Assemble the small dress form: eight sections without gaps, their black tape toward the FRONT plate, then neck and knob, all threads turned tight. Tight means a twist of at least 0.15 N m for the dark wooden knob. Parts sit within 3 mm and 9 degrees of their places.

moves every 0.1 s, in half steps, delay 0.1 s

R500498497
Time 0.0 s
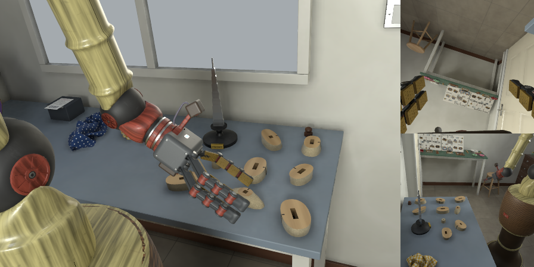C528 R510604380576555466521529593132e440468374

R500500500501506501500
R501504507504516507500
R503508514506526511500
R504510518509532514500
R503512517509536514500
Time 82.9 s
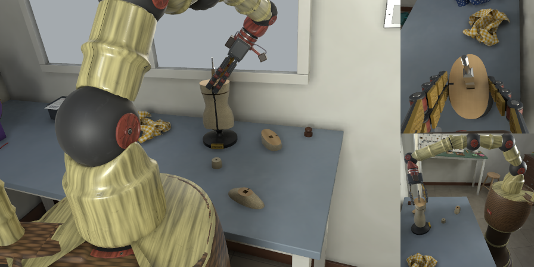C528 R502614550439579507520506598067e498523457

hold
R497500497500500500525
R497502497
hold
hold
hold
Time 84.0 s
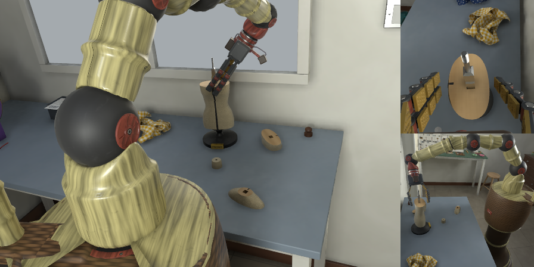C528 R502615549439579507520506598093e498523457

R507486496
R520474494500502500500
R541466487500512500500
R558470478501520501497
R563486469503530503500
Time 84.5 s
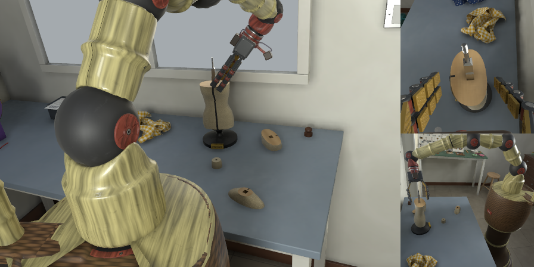C528 R508611548439579511525506597092e500521455

R560508464503536503500
R553530460501538501500
R548540460501538501500
R545546460503538500500
R543548461503540500500
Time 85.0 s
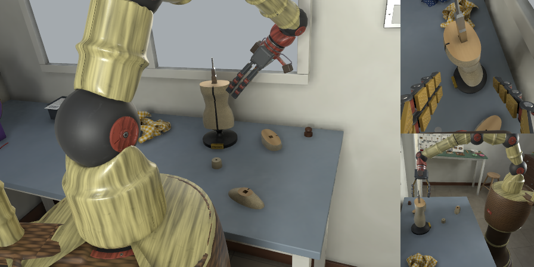C528 R523617539444576532554505584089e505516444

R545548463503540500500
R543550467503538500500
R543550470503538500500
R542552468503540500500
R542550468501540499500
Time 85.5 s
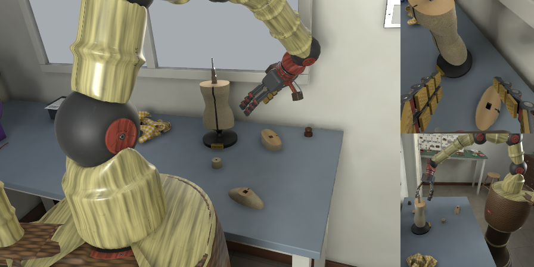C528 R536630531458575551580504560089e508516434

R543552467501540499500
R543550467503538497500
R541552467504538499500
R534548477503532497500
R525544488501526499500
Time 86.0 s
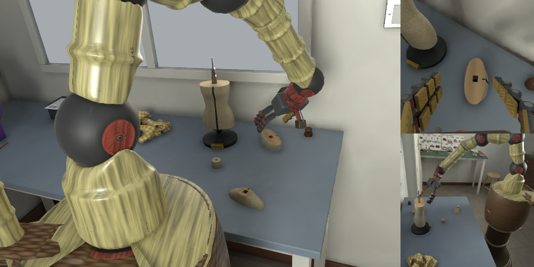C528 R547645523478573564596503529089e509520428

R513532501501516499500
R503522508
hold
hold
hold
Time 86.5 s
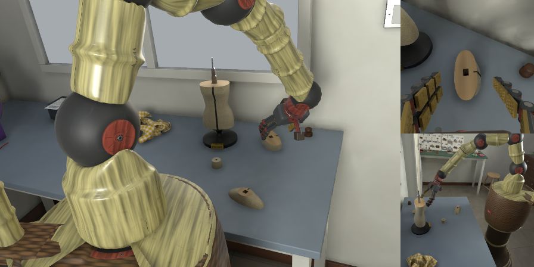C528 R550652524484573567598502520090e509525428

R497496497
R496500501
R492514514500502500500
R488528527
R486540537
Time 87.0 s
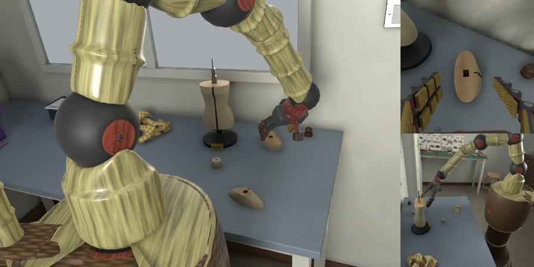C528 R549654526485573567598503520089e509526429

R488542541501502499460
R489536534501502499460
R490524524501500499460
R496510513
hold
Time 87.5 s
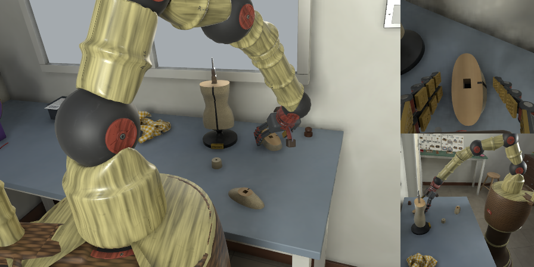C528 R547664535485573567598502519087e509536435

R499496499500500500460
R497496497500500500460
hold
hold
hold
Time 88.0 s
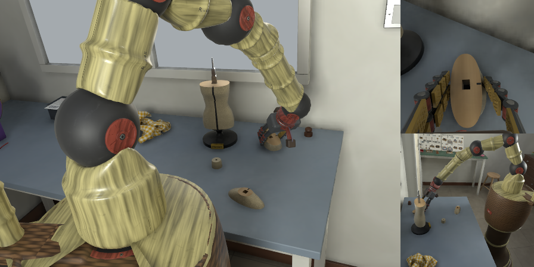C528 R547664535485573567598502519059e509537436

hold
R497484497
R496466499500502500500
R494438503500510500500
R487418504499516499500
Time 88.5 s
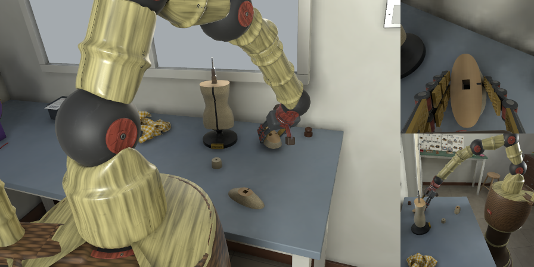C528 R547660535486573567598503518058e508535435

R482408507499526499500
R476412507500534500500
R473420510500538500500
R475426509500540500500
R476426510500540500500e440452487
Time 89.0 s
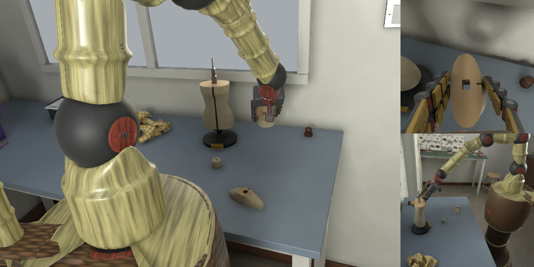C528 R542639537505573568599502490058e495517430

R475426509500540500500e443454489
R475424509499538499500
R475422509499540499500
R475426509500540500500
R473426510500540500500
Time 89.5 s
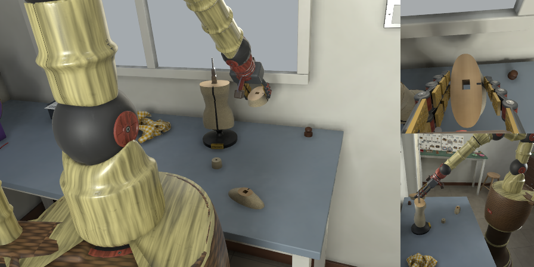C528 R536620540529573562589502455058e481503426

R473428510500538500500
R472428509499540499500
R473432507499540499500e468462527
R472432509500540500500
R472432509499540501500
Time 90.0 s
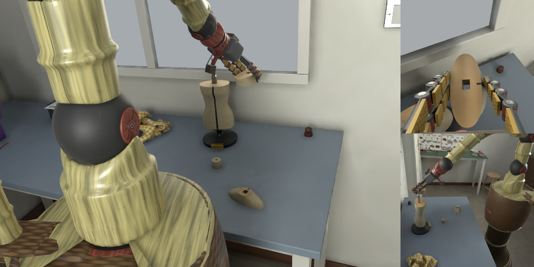C528 R529603542549573548568502427058e471489429

R472432509499540501500
R473432510499540499500
R473434510499540499500
R470436510500540500500
R468442510500540500500
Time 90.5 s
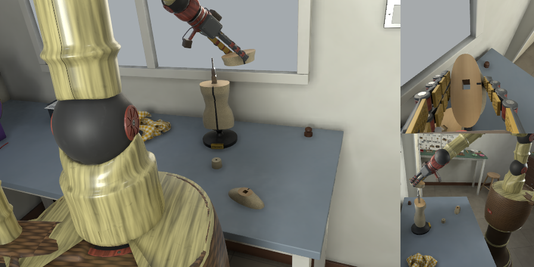C528 R521586544562573527538502407058e464483435

R463454512500540500500
R458468512499540499500
R452482515500540497500
R448494516500538497500e478556571
R446506515500536500500e477562570
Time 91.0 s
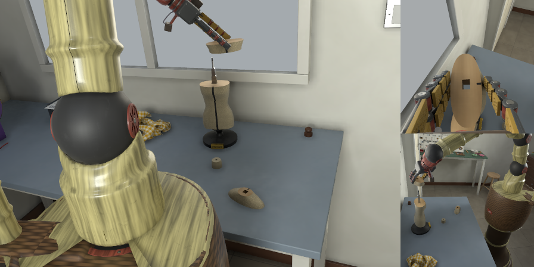C528 R510577548568573503503502400058e458487446

R451514513500532500500e480562567
R465514510501524499500e487550554
R477514503500514500500e489540540
R490508499500506500500
hold
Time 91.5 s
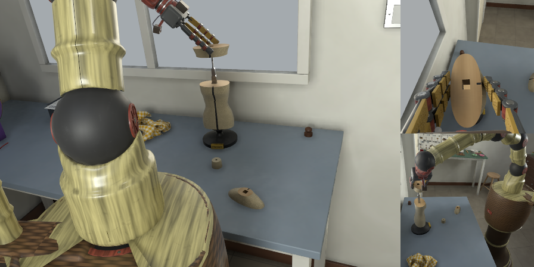C528 R499581551567573488481502402058e454498458

hold
hold
hold
hold
R506496497
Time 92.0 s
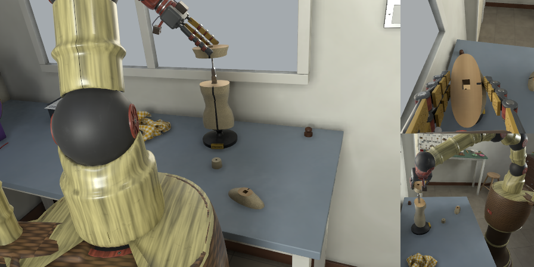C528 R499582551567573488480502402058e453499459

R508496497
hold
hold
hold
R500510500
R499524501
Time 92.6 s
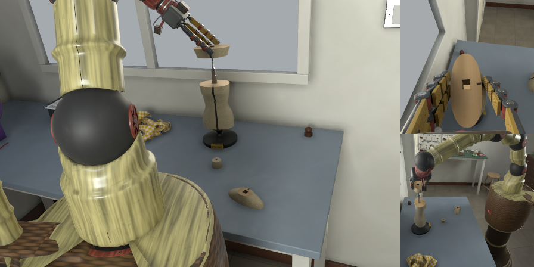C528 R500582551567573488481502402058e454499459

R499540501
R501546499
R501554496
R503556494
R501560496
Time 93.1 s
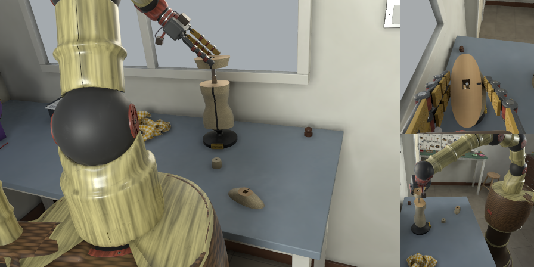C528 R500592552568573488480502402058e453504462

R503558497
R503544497
R503528497
R501512499
hold
